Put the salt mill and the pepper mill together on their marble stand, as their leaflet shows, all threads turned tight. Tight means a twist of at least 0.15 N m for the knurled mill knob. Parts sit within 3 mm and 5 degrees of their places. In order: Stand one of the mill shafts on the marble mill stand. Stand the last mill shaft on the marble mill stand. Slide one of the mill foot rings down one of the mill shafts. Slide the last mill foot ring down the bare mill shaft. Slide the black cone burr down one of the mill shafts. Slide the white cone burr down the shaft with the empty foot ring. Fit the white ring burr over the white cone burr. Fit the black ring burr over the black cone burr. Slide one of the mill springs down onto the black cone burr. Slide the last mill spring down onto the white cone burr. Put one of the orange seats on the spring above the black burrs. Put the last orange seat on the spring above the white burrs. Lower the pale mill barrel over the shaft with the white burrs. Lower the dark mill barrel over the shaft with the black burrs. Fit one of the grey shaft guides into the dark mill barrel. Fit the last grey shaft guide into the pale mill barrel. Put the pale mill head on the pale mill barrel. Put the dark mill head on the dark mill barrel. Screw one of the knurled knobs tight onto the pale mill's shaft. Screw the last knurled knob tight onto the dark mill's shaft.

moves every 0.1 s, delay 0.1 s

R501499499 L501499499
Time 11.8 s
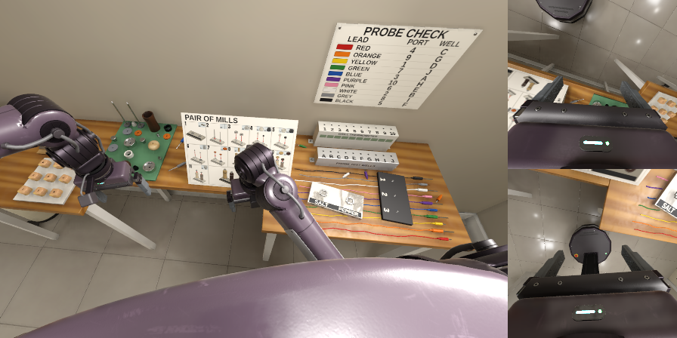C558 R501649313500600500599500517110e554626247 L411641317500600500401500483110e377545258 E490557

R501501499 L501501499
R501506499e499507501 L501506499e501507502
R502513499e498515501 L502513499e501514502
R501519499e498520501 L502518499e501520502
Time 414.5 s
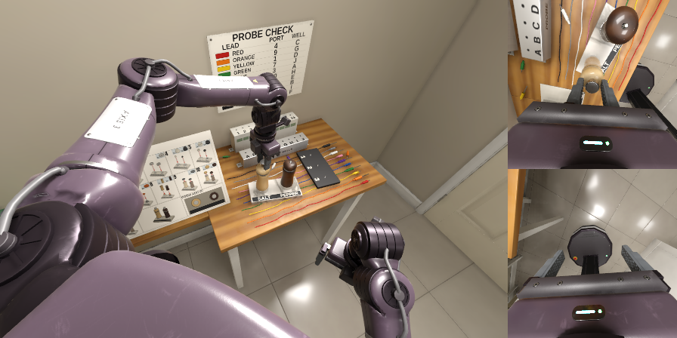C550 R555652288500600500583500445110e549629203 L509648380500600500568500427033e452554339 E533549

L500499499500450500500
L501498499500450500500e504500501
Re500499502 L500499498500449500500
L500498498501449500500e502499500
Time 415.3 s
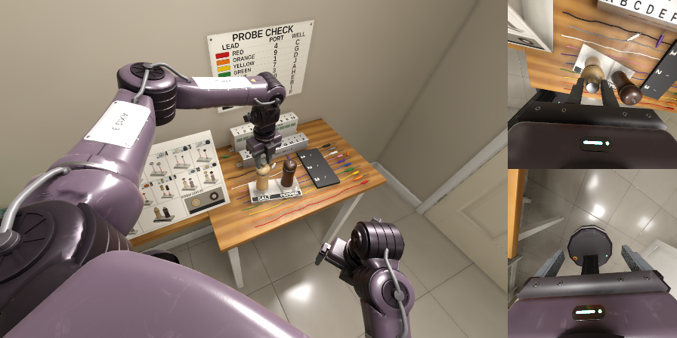C550 R555652288500600500583500445110e549629203 L509648380500600500574500567033e452554339 E533549

L500499498500449500500
L500498499500449500500e503503500
L500499498500449500500e504500500
L500499498500450500500
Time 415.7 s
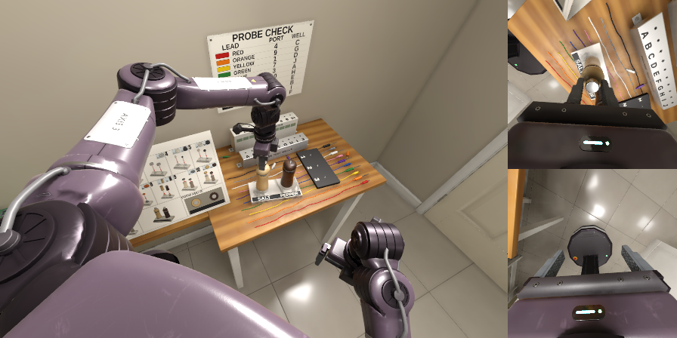C550 R555652288500600500583500445110e549629203 L509648380500600500505500600033e452554339 E533549

L500499498500450500500e504500501
L500499499500449500500
L501498498500449500500e505498501
L500500498500449500500
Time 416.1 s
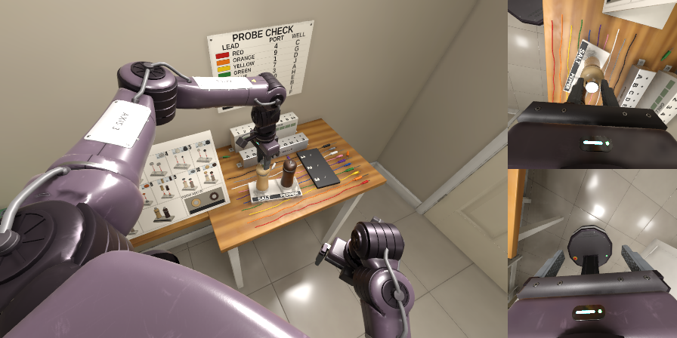C550 R555652288500600500583500445110e549629203 L509648380500600500434500575033e452554339 E533549

L500499498500449500500e504500501
L499499498500450500500
L500498499500452500500
L500499498500462500500
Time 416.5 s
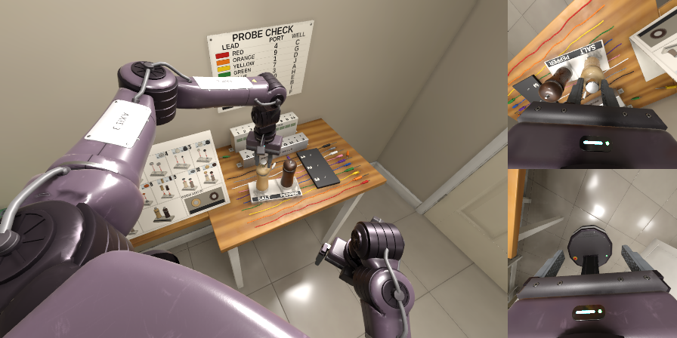C550 R555652288500600500583500445110e549629203 L509648380500600500400500507033e452556339 E533549

L500499498500475500500e502503499
L500499498500488500500
hold
hold
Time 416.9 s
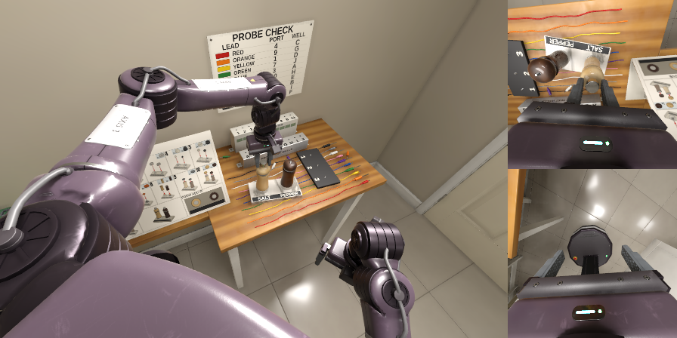C550 R555652288500600500583500445110e549629203 L509648380500600500403500475033e452556339 E533549

L501499498500500500482
hold
hold
hold
